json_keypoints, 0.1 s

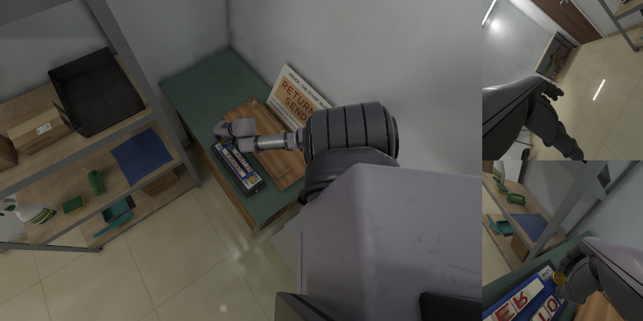R 315 -545 861, 4 -2 -100, 90 -43 4, 20, tips 8 26 124, 22 62 126, 5 60 125, -12 41 58, -27 38 54. L 277 279 932, -1 34 -94, -92 -37 -12, 96, tips 15 12 123, 26 -105 124, 5 -106 125, -16 -106 122, -40 -102 103. Base. Head -83 66. Camera 167 -60 1751, 5 -41 -91, -99 -12 0
{"right": {"points": [310.2, -542.3, 980.5, 296.5, -536.0, 859.8, 332.5, -553.3, 861.4], "thumb": [8.0, 26.1, 123.8], "index": [21.8, 62.0, 126.3], "middle": [5.0, 60.3, 125.5], "ring": [-11.6, 41.1, 58.1], "little": [-27.3, 38.1, 53.6]}, "left": {"points": [277.6, 238.3, 1045.3, 223.3, 257.4, 925.1, 330.2, 300.2, 939.5], "thumb": [15.1, 12.0, 123.1], "index": [25.9, -105.4, 124.4], "middle": [5.0, -106.2, 125.3], "ring": [-16.1, -106.2, 121.7], "little": [-39.7, -102.0, 103.2]}, "base": [0.0, 0.0, 0.000], "head": [-1.449, 1.151]}

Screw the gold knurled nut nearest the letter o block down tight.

{"right": {"points": [311.7, -536.9, 978.5, 307.9, -532.3, 858.1, 324.1, -548.9, 859.1], "thumb": [21.4, 41.8, 121.0], "index": [20.7, 49.0, 122.3], "middle": [5.0, 51.5, 121.6], "ring": [-11.5, 41.5, 56.2], "little": [-27.1, 38.5, 52.3]}, "left": {"points": [277.3, 240.0, 1045.5, 222.9, 259.2, 925.4, 329.7, 302.0, 939.8], "thumb": [15.0, 12.0, 123.1], "ring": [-16.1, -106.4, 121.7]}}
